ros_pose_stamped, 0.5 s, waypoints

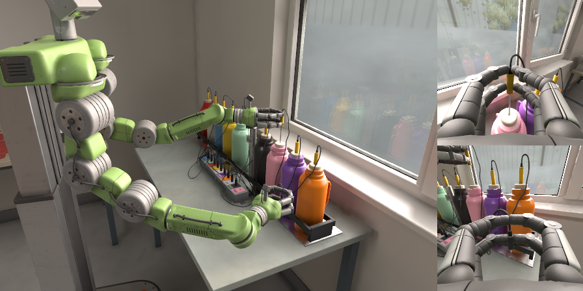R 660 -242 218, 80 60 -1, 60 -80 -1, 0, tips 18 -6 129, 18 4 129, -18 10 128, -18 -10 128. L 756 33 385, 91 -42 -1, -42 -91 -1, 2, tips 19 9 146, 18 -9 146, -18 -12 147, -18 13 146. Base. Camera 234 -1089 791, 22 89 -39, 97 -24 -1
right_pose: {position: {x: 0.6599, y: -0.2417, z: 0.2180}, orientation: {x: -0.674, y: -0.222, z: -0.668, w: 0.225}}
right_gripper: {position: 0.0000}
right_thumb: {thumb_x: 0.0176, thumb_y: -0.0062, thumb_z: 0.1293}
right_index: {index_x: 0.0184, index_y: 0.0042, index_z: 0.1294}
right_middle: {middle_x: -0.0184, middle_y: 0.0103, middle_z: 0.1283}
right_ring: {ring_x: -0.0184, ring_y: -0.0101, ring_z: 0.1284}
left_pose: {position: {x: 0.7558, y: 0.0335, z: 0.3849}, orientation: {x: 0.693, y: -0.155, z: 0.689, w: 0.146}}
left_gripper: {position: 0.0019}
left_thumb: {thumb_x: 0.0185, thumb_y: 0.0088, thumb_z: 0.1458}
left_index: {index_x: 0.0184, index_y: -0.0090, index_z: 0.1457}
left_middle: {middle_x: -0.0184, middle_y: -0.0124, middle_z: 0.1466}
left_ring: {ring_x: -0.0184, ring_y: 0.0126, ring_z: 0.1458}
base: {forward: 0.0000, left: 0.0000, turn_left: 0.000}

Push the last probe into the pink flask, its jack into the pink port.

right_thumb: {thumb_x: 0.0188, thumb_y: 0.0137, thumb_z: 0.1125}
right_index: {index_x: 0.0184, index_y: -0.0251, index_z: 0.1016}
right_middle: {middle_x: -0.0184, middle_y: -0.0188, middle_z: 0.1054}
right_ring: {ring_x: -0.0184, ring_y: 0.0186, ring_z: 0.1055}
left_pose: {position: {x: 0.7570, y: 0.0337, z: 0.3473}, orientation: {x: 0.691, y: -0.153, z: 0.691, w: 0.148}}
left_gripper: {position: 0.0000}
left_thumb: {thumb_x: 0.0185, thumb_y: -0.0064, thumb_z: 0.1378}
left_index: {index_x: 0.0184, index_y: 0.0142, index_z: 0.1337}
left_middle: {middle_x: -0.0184, middle_y: 0.0116, middle_z: 0.1346}
left_ring: {ring_x: -0.0184, ring_y: -0.0119, ring_z: 0.1347}
base: {forward: 0.0000, left: -0.0001, turn_left: 0.000}
